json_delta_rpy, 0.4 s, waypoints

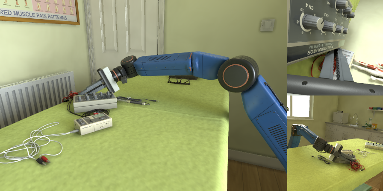R 986 -762 38, 91 5 -42, 42 2 91, 7. Camera 1036 144 306, -35 -89 -30, -93 37 -1

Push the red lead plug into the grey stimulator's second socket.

{"arm": {"position": {"x": 3.3, "y": 4.7, "z": -15.4}, "rotation": {"roll": -0.7, "pitch": 2.2, "yaw": 0.7}, "grip": 0.00}}
